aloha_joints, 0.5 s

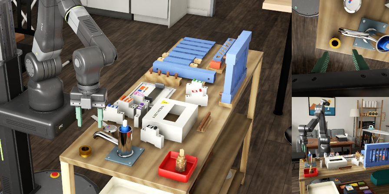R joints 29 29 86 0 65 -137, 441 -285 975, 0 0 -100, 95 32 0, 56. Torso joints 416. Base. Camera 1131 -1415 1773, -35 81 -47, 91 41 2
[0.505, 0.506, 1.500, 0.002, 1.133, -2.398, 0.51, 0.416, 0.000, 0.000, 0.000]

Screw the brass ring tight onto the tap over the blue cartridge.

[0.540, 0.570, 1.598, -0.005, 0.973, -2.557, 0.51, 0.416, 0.000, 0.000, 0.000]
